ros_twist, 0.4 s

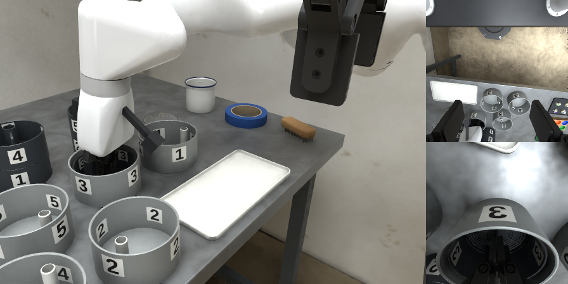R 712 -96 51, 13 2 -99, -14 99 0, 2. L 319 34 330, 0 0 -100, 0 100 0, 89. Camera 271 286 393, 44 -77 -46, -86 -51 3

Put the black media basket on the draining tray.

right_twist: {linear: {x: -0.001, y: 0.001, z: 0.137}, angular: {x: 0.00, y: 0.00, z: 0.00}}
right_gripper: {position: 0.000}
left_twist: {linear: {x: 0.000, y: 0.000, z: 0.000}, angular: {x: 0.00, y: 0.00, z: 0.00}}
left_gripper: {position: 0.089}
